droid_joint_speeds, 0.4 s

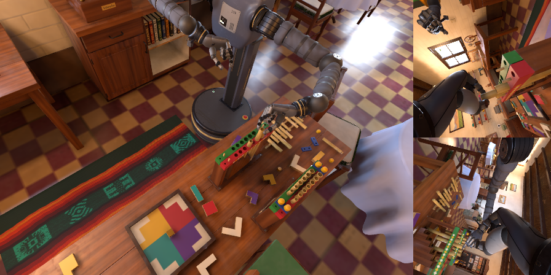R joints 98 5 -88 85 -33 37 54, 427 262 1123, 31 84 -44, -93 35 2, 14, tips 15 27 124, 15 67 125, 6 43 74, -10 40 66, -21 39 60. L joints 125 102 -118 88 144 -51 -140, 514 553 1055, 91 10 -40, -12 99 -2, 5, tips 15 -32 124, 16 -60 125, 6 -45 62, -10 -43 56, -22 -42 51. Torso joints 649. Base. Camera 1035 708 1730, -42 -34 -84, -72 69 8

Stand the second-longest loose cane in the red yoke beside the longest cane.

[0.00, 0.00, 0.00, 0.00, 0.00, 0.00, 0.00, 0.86, 0.000, 0.000, 0.000, 0.000, 0.000, 0.000, 0.000, 0.000, 0.000, 0.000, 0.000, 0.000, 0.000, 0.000, 0.000, -0.03, 0.00, -0.19, -0.01, 0.15, 0.10, -0.23, 1.00, 0.000, 0.000, 0.000, 0.000, 0.000, 0.000, 0.000, 0.000, 0.000, 0.000, 0.000, 0.000, 0.000, 0.000, 0.000, 0.000, 0.000, 0.000, 0.000]
